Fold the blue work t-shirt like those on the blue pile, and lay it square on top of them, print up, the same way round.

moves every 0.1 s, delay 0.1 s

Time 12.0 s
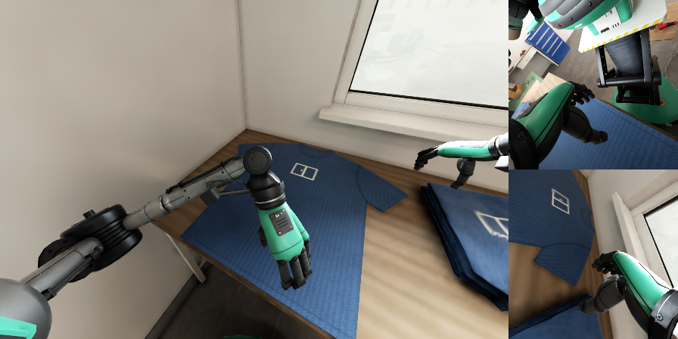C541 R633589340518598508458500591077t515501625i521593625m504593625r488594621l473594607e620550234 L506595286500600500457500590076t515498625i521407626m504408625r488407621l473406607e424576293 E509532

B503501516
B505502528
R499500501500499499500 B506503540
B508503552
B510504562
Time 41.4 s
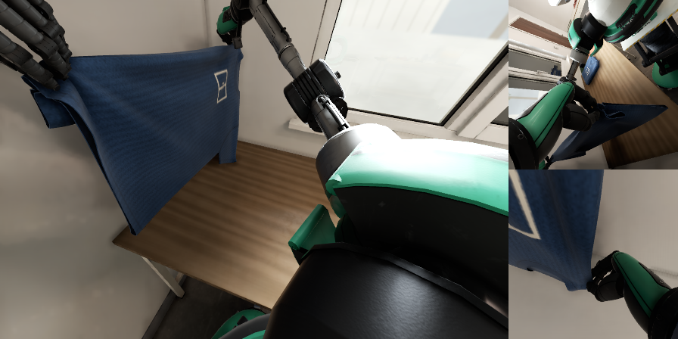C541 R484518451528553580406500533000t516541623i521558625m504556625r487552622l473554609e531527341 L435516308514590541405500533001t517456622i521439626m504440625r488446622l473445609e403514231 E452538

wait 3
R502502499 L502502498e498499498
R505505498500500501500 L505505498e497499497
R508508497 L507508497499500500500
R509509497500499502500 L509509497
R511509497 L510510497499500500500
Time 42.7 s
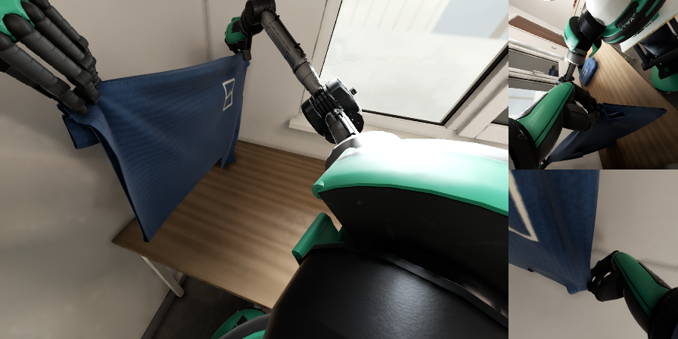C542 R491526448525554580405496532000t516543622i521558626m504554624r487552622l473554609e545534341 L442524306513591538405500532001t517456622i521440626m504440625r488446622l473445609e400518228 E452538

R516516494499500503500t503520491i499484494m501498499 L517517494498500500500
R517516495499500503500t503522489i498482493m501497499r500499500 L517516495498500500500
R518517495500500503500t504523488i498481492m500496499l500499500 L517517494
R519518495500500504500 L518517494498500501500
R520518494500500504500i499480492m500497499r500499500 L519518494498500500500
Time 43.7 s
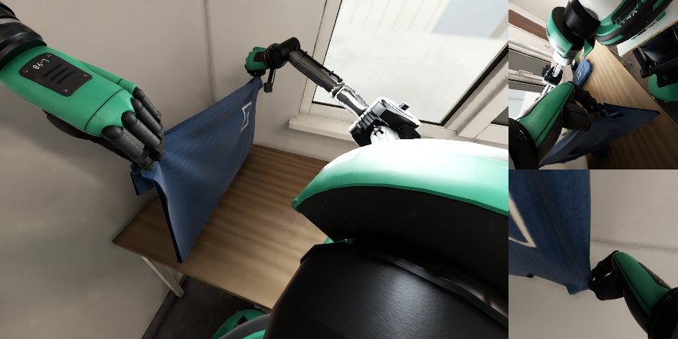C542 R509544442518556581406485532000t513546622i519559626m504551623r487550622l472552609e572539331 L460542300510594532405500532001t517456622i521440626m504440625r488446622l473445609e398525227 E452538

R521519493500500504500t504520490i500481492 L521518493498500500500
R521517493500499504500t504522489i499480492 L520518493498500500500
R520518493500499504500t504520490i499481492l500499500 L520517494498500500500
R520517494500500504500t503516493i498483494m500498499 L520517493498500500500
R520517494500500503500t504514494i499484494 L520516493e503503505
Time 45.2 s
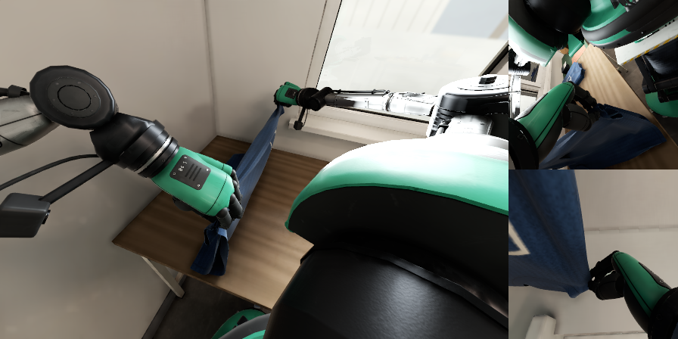C541 R536568433507558581410468530000t514545622i522558627m504552624r487549622l472551609e589522315 L487566291508597524405500533001t517456622i521440626m504440625r488446622l473445609e402532234 E452538

R507506497 L508506497
R505503498 L505503498
hold
hold
hold
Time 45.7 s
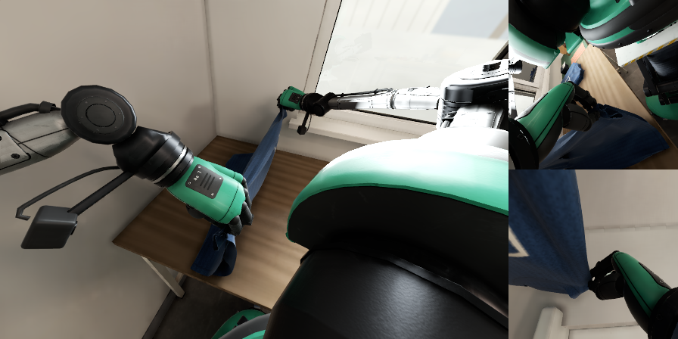C541 R539571432506558582411466530000t514545622i522558627m504552624r487549622l472551609e589518315 L490568290508597523405500533001t517456622i521440626m504440625r488446622l473445609e403533235 E452538

hold
R500499500500500501500
hold
hold
hold
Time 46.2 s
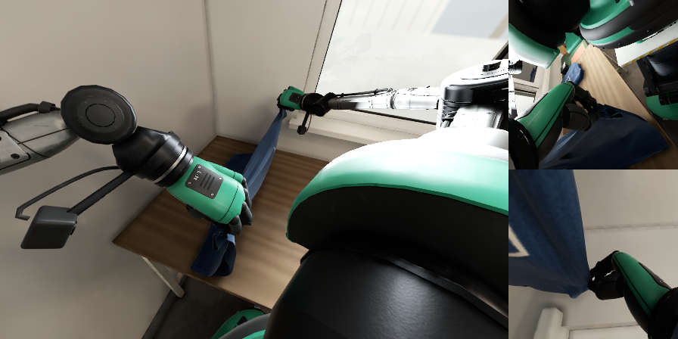C541 R539571432506558581411466530000t514545622i522558627m504552624r487549622l472551609e589518315 L490568290508597523405500533001t517456622i521440626m504440625r488446622l473445609e403533235 E452538

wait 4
R500500500
R499500500
L499500500 B499499500
R498499501 L497500500 B498499500
R497499501 L496499501 B497499500
R496499501 L496499501 B496499500
R495499501 L495499501 B495498500
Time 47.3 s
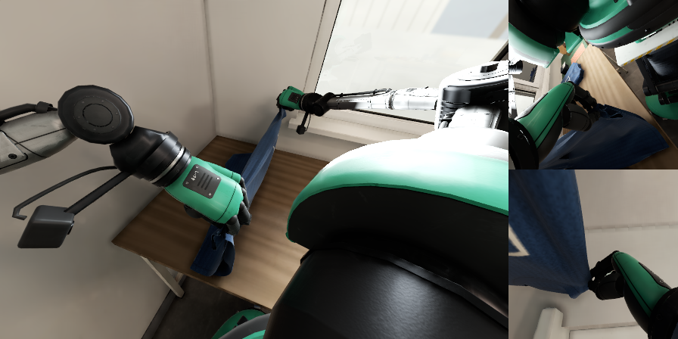C542 R538571432506558581411466531000t514545622i522558627m504552624r487549622l472551609e589518315 L489568290508597523405500533001t517456622i521440626m504440625r488446622l473445609e403533235 E452538

R495499502 L494500501 B494497500
R494500502 L493500502 B493496500
R493500503 L492500502 B492496500
R492499503 L492499502 B492496500
R490498503 L491499502 B491496500
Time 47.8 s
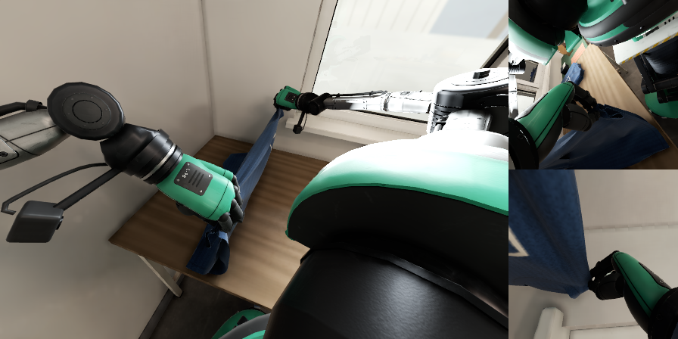C541 R535571433506558581411466530000t514545622i522558627m504552624r487549622l472551609e588521316 L486568291508597523405500533001t517456622i521440626m504440625r488446622l473445609e402534234 E452538

R488499502 L489500503 B490496500
R489500503 L488500503500500501500e498497497 B489495500
R489499503 L488499503e497497496 B488495500
R487499504 L488499504e497498496 B488494500
R487499504 L487500504 B487494500
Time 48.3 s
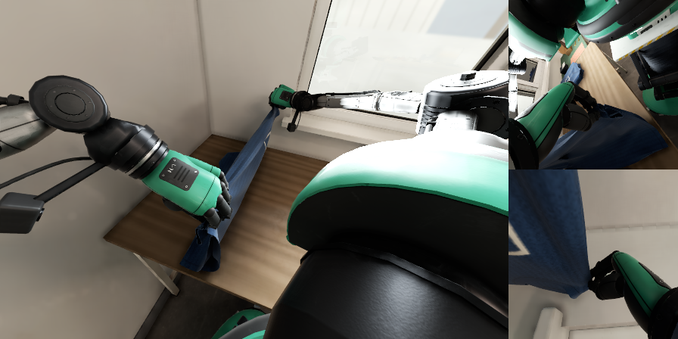C541 R530571435506558581411466530000t514545622i522558627m504552624r487549622l472551609e586522319 L481568293507597523405500533001t517456622i521440626m504440625r488446622l473445609e401533232 E452538

R485499504 L485500503 B487493500
R485500504 L485500505 B486494500
R485499504 L485499504 B486494500
R484499504 L484499504 B484493500
R483498504 L484499504 B484493500
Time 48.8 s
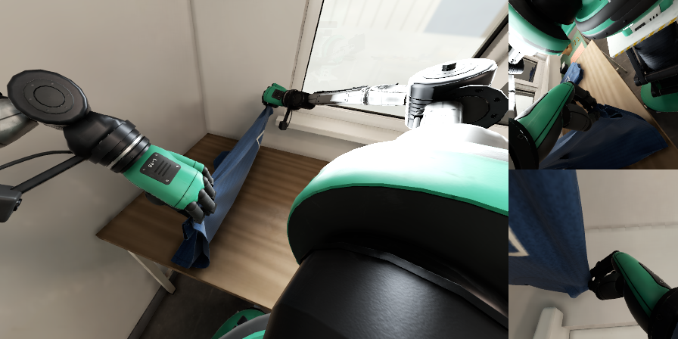C542 R523571438506558581411466531000t514545622i522558627m504552624r487549622l472551609e581520323 L474568295508597523406500533001t517456622i521440626m504440625r488446622l473445609e399534230 E452538

R484499505 L484499505 B484493499
R484500505e488500508 L484499505 B484493499
R482500505e487499508 L482500505 B483492500
R482499505e486498508 L483500505 B483492500
R482499505 L483500505 B483492500
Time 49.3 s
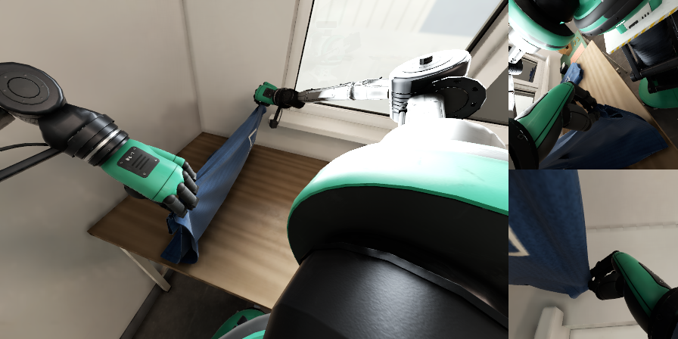C542 R515571441506558581411466531000t514545622i522558627m504552624r487549622l472551609e574518328 L466568298508597523405500533001t517456622i521440626m504440625r488446622l473445609e398535229 E452538

R483500505 L482500505 B483492500
R482499505 L482500505 B483492500
R481499505 L482499505e499497499 B483492499
R482499505 L483499505e499496499 B483492499
R482500505 L482499505 B483492500
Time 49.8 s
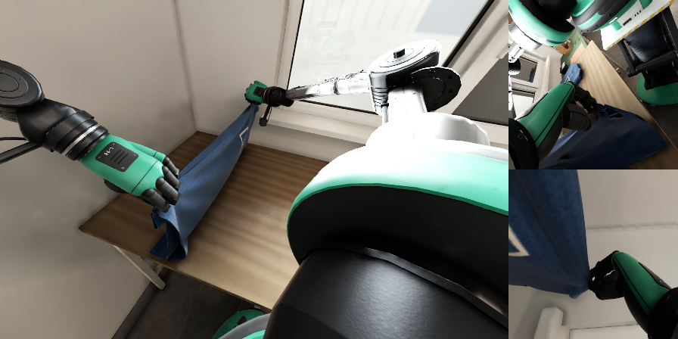C541 R506571444506558582411466531000t514545622i522558627m504552624r487549622l472551609e565516332 L457568302508597523405500533001t517456622i521440626m504440625r488446622l473445609e398536228 E452538

R483500505 L482500505 B483492500
R482500505 L483500505 B483493500
R483499505 L483500504 B484493500
R483499504 L483499504 B484493500
R484499504 L483499505 B484492500
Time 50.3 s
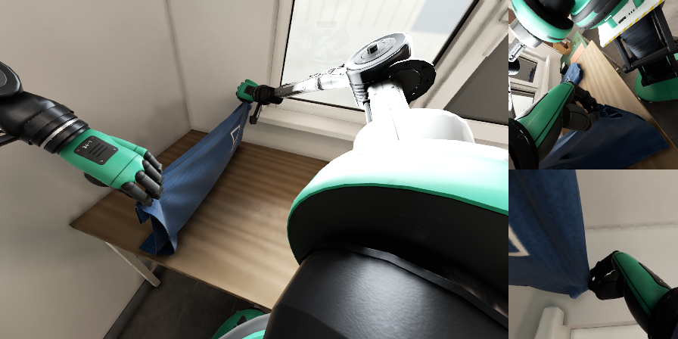C541 R497570447506557582411466531000t514545622i522558627m504552624r487549622l472551609e555515335 L447568305508597523406500533001t517456622i521440626m504440625r488446622l473445609e398536228 E452538

R484500505 L485500505 B485493500
R486500505 L486499504 B485493500
R485500504 L485500504 B486493499
R485499504 L484500504 B486493499
R486498504500500500500 L486499504e501495501 B487494500
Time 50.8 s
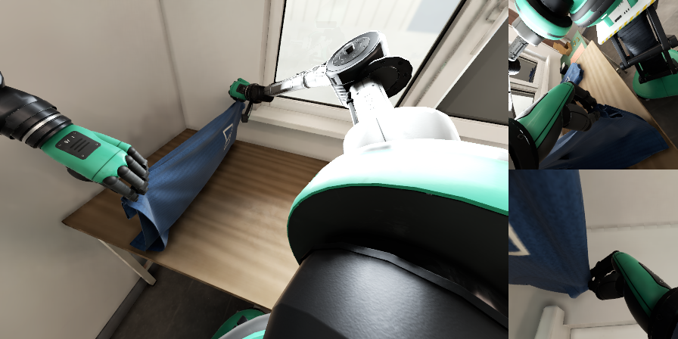C541 R489570450506557582411466531000t514545622i522558627m504552624r487549622l472551609e547516337 L440568307508597523406500533001t517456622i521440626m504440625r488446622l473445609e399536229 E452538

R487501504 L486500504 B487495500
R488499503 L488499503 B488495500
R488499503 L489499503 B489495500
R489500503 L489499503 B489495500
R490500503 L490499503 B490495500
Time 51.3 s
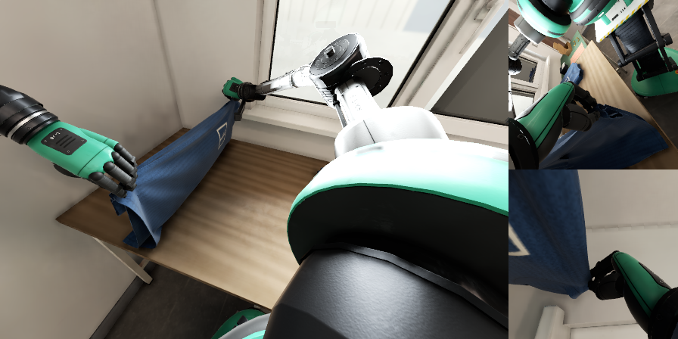C541 R483570452506557582411466531000t514545622i522558627m504552624r487549622l472551609e541517339 L434568309508597523405500533001t517456622i521440626m504440625r488446622l473445609e399535230 E452538

R491500503 L491500502499500501500 B491496500
R492498502 L492499502 B492496500
R493500502 L492500502 B492497500
R493499502 L492500502 B493497500
R494500501 L495499501 B495497500
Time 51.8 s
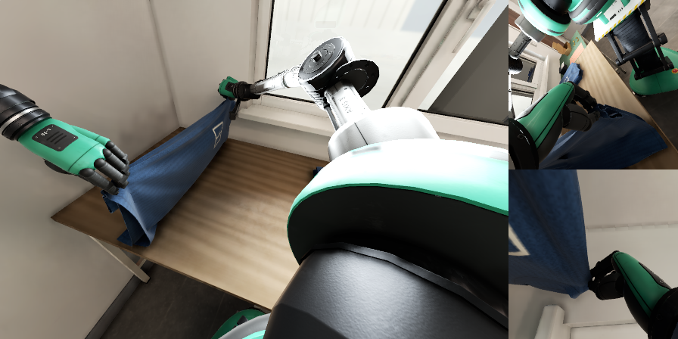C542 R479570453506557582411466531000t514545622i522558627m504552624r487549622l472551609e536519339 L429568311507597522406500533001t517456622i521440626m504440625r488446622l473445609e400534231 E452538

R495499501 L495499501 B496497500
R496500501 L496500501 B496498500
R498500501 L497500501
R499498500 B498499500
R499499500 L499499499
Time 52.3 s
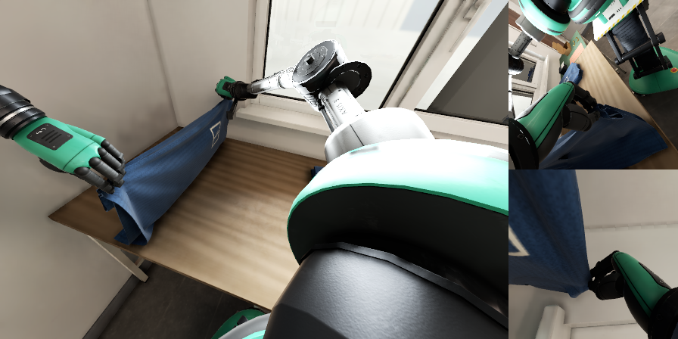C542 R476570454506557582411466531000t514545622i522558627m504552624r487549622l472551609e534520339 L427568312507597522406500533001t517456622i521440626m504440625r488446622l473445609e400534232 E452538

R499500500499500500500
hold
hold
hold
hold
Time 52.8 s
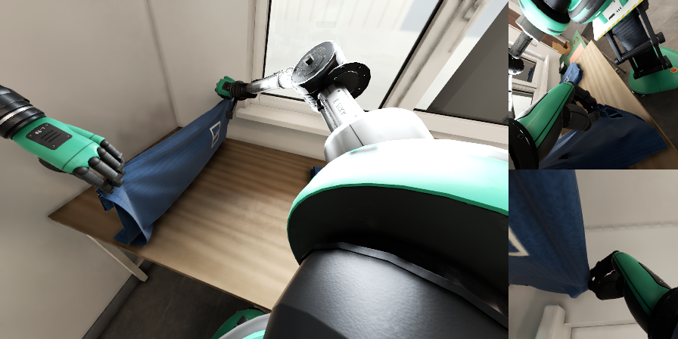C542 R476571454506558581411466531000t514545622i522558627m504552624r487549622l472551609e534520339 L427568312507597522406500533001t517456622i521440626m504440625r488446622l473445609e400534232 E452538

hold
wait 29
R503502499 L503502499
R505504498499500499500 L506504498
R508506497499500498500 L508506497
R509506497499500498500 L508506497499500500500
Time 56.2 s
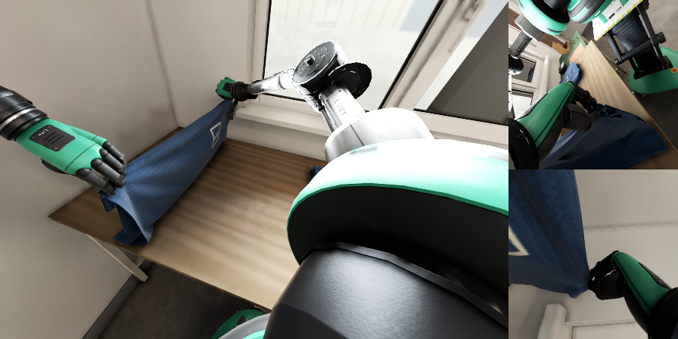C542 R477572454506558581411467531000t514545622i522558627m504552624r487549622l472551609e534520339 L428569312507597522406500533001t517456622i521440626m504440625r488446621l473445609e400535231 E452538

R510508497499500498500 L509508496
R510508497498500498500 L511509497
R511508497498500497500 L511509496
R512509496498499497500 L512509496499500500500
R512510496498499497500 L512510495
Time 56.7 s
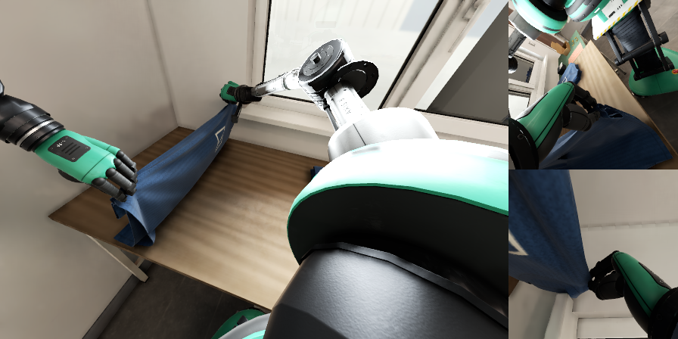C542 R482575452509560579410471532000t514545622i522558627m504552624r487549622l472551609e537519339 L433573310507597521406500533001t517456622i521440626m504440625r488446621l473445609e399537230 E452538

R513511496498500498500 L514511496
R514512495498500497500 L514512495499500500500
R515512495498500497500 L515513495
R515512495498500496500 L516513495499500501500e499502498
R515513495498500496500 L516513495
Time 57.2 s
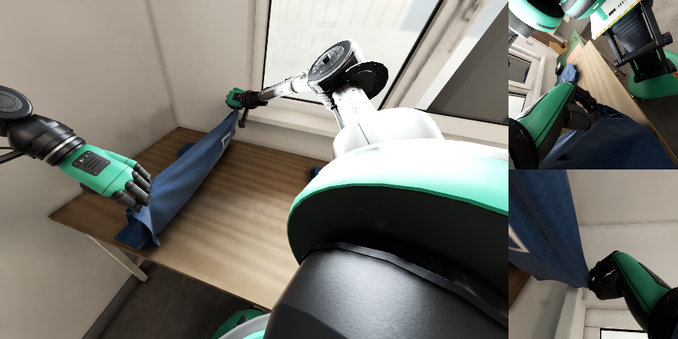C542 R489581450511562577408477532000t514545622i522558627m504552624r487549622l472551609e542519339 L439579308507598519405500533001t517456622i521440626m504441625r488447621l473445609e399541229 E452538

R516514495497500496500 L516513495499500500500
R516514495497499497500 L516514495
R516514495497499497500 L517514495499500500500
R517514495498500496500 L517514494499500500500
R517514495498500496500 L518515494498500500500
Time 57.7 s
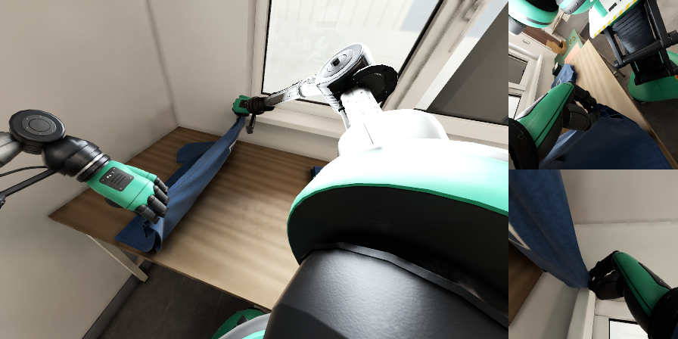C542 R496589447514565574407484532000t514545622i522558627m504552624r487549622l472551609e547520339 L447586305506598518405500532001t517456622i521440626m504441625r488447621l473445609e399543229 E452538

R516514495497500496500 L517515494
R517515495497500496500 L517515495499500501500
R517515495497499495500 L518515495499500501500
R517515495497499496500 L518515494
R517515495497500496500 L517515494499500500500e502504502
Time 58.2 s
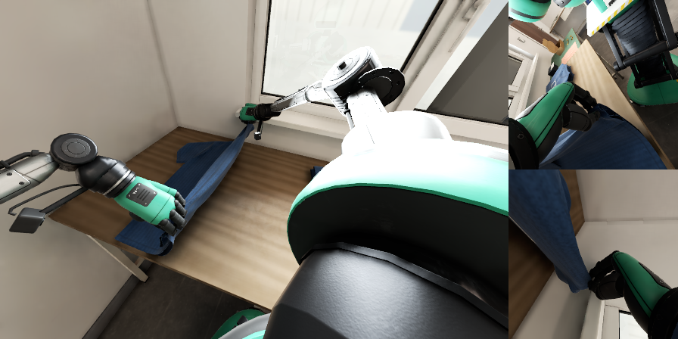C542 R505596444519567572406492532000t514545622i522558627m504552624r487549622l472551609e551521338 L456594302505599515405499532001t517456622i521440626m504441625r488447621l473445609e400547230 E452538

R517515494497500496500 L517515494
R516514495497500495500 L517515495499500500500
R516515495497500495500 L517515495498500500500
R516515495498500495500 L517515495
R516516495498500496500 L516515495498500500500
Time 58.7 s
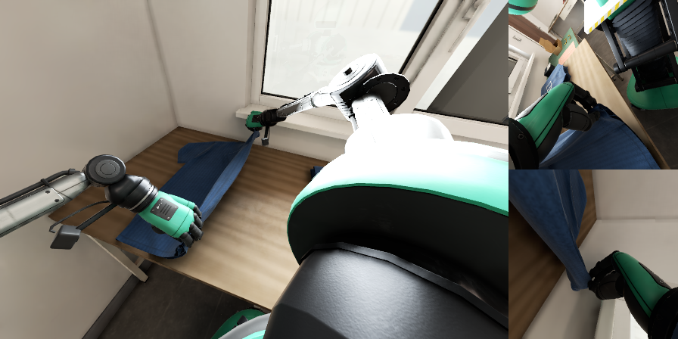C542 R513604441524569568405501532000t514545622i522558627m504552624r487549622l472551609e554523338 L464602299504599513405500532001t517456622i521440626m504441625r488447621l473445609e402550231 E452538

R516515495498500496500 L516515494498500501500
R516514495498500495500 L516514495498500501500
R515514495499500495500 L516514495
R514513495499500495500 L516514495498500500500
R514514495498500495500 L515514495e506503506
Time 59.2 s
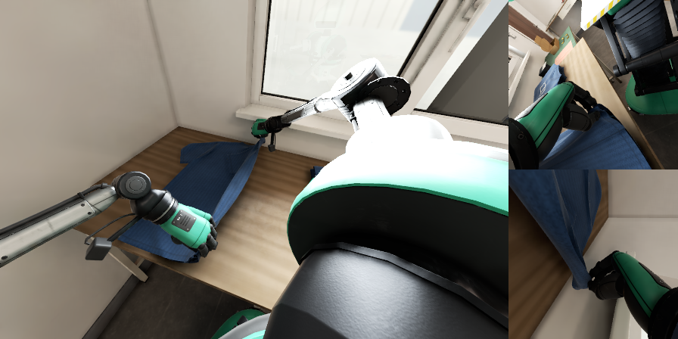C542 R521612438529569566406509532000t514545622i522558627m504552624r487549622l472551609e555525338 L472609297503599510405500532001t517456622i521440626m504441625r488447621l473445609e404554234 E452538

R514513496498500495500 L515513496498500501500
R514513496498500496500 L514512496
R514513496498500496500 L514512495498500500500
R513512496499500496500 L513512495
R512512496499500496500 L513512496499500500500
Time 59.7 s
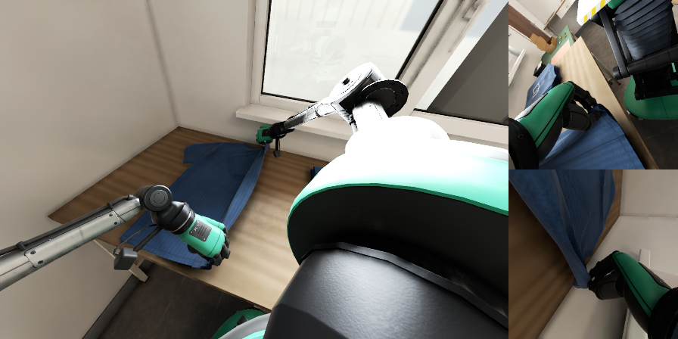C542 R528619436534569564407517531000t514545622i522558627m504552624r487549622l472551609e556527338 L480616294502600506405500532001t517456622i521440626m504441625r488447621l473445609e408556236 E452538

R511511496499500496500 L512511496499500501500
R511511497498501496500 L511511496498500501500
R511510497498500496500 L511510497
R510510497499500496500 L511510497499500500500
R510509496499500497500 L510509497499500500500
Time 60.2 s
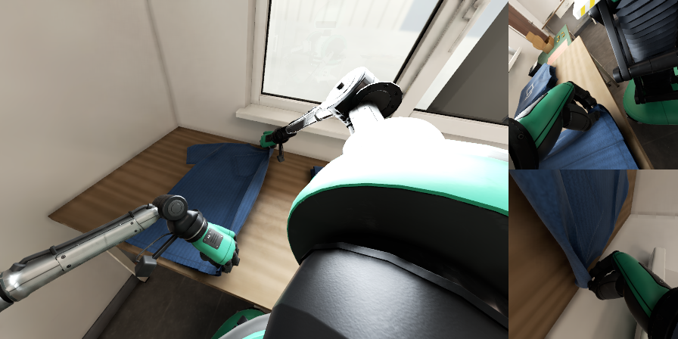C542 R534625434539568562408525531000t515545622i522558627m504552624r487549622l472551609e555528338 L486622292501600504405500532001t517456622i521440626m504441625r488447621l473445609e411559239 E452538

R508509497499500497500 L509508497
R509508497499500497500 L508508497499500501500
R507508498499500497500 L508507497499500501500
R507507498499500497500 L508507498
R506506498499500497500 L507506498499500500500
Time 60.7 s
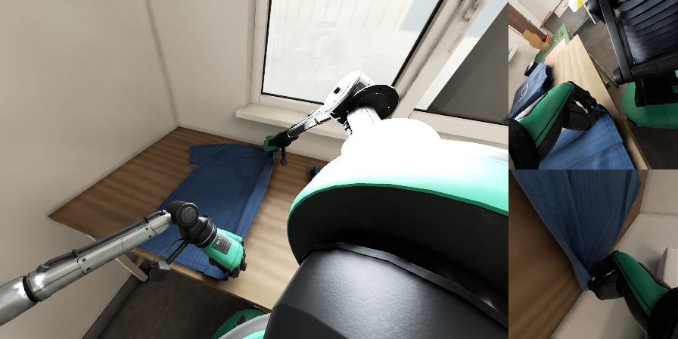C542 R539629432543567560410530531000t515545623i522558627m504552624r487549622l472551609e554530339 L490626291500600502405500532001t517456622i521440626m504441625r488447621l473445609e414561240 E452538

R506505498 L506506498
R505505498499500498500 L505505498499500500500
R505504498 L504504498
R502502499 L503502499
hold
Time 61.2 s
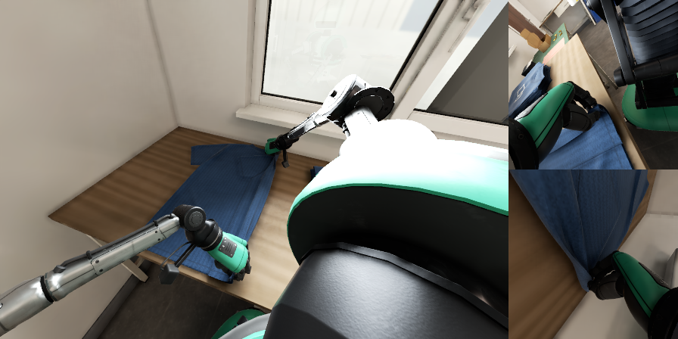C542 R541632432545566559411534530000t515545623i522558627m504552624r487549622l472551609e554531339 L493629290500600500405500532001t517456622i521440626m504441625r488447621l473445609e416563241 E452538

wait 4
R501500500
hold
hold
hold
R501500500t502508497i499489496r500501500l500501500 Lt501479490i499518494
Rt501501499i499493497m500502500r500504500l500504500 L501500499t500491496i499511496m500505498r500497500l499497500e501505498
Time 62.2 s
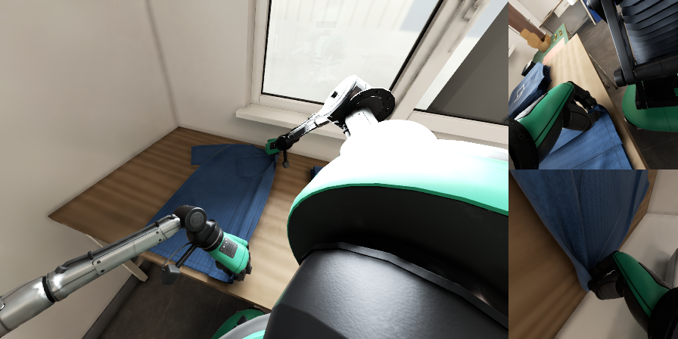C542 R542632432545566559411534530000t515545623i522558627m504552624r487549622l472551609e554532339 L493630290500600500405500532001t517456622i521440626m504441625r488447621l473445609e417563241 E452538

R502499499t501492501i499499498m500506501r500510501l499510500 Lt498504501i499504499m500501500r500494500l499494500e502506498
R502499499500500501500t500492502i499499499m500505501r500507500l500506500 L502499499t498509502i499500499m500499500r500493500l500493500
Rt500487502i500505499m500508501r500507499l500507500 Lt498512502i500497500m500497500r500493500l500493500
R501499500t500493501i500504500m500504500r500504499l501504500 Li500498500m500498500r500497500l500497500
R500498500501500501500t500492500i500508500m500507500r500508500l500507500 L501500500t499508500i500495500m500495500r500495500l500495500
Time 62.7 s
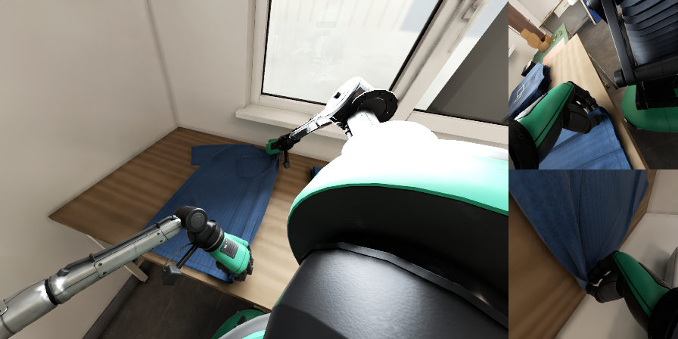C541 R543632431545567559411533530010t515534625i521559625m504559625r487558621l472560609e555532338 L494630290500600500405500532013t515467624i521439625m504439625r488439621l473437609e417565240 E452538

R501498499t500499500i500503500m500502500r500504500l500504500 Lt500502500i500498500m500499500r500498500l500498500
R501498499t500495500i500506500m500506500r500507500l500507500 L501499499t500504500i500495500m500495500r500494500l500494500
R501497500500500501500t500498500i500502500m500503500r500503500l500504500 Lt500501500i500498500m500498500r500498500l500498500
R500497500t500494500i500506500m500507500r500507500l500507500 Lt500505500i500494500m500494500r500494500l500494500
R501497500t500498500i500501500m500502500r500502500l500502500 Lt500501500i500498500m500498500r500499500l500499500
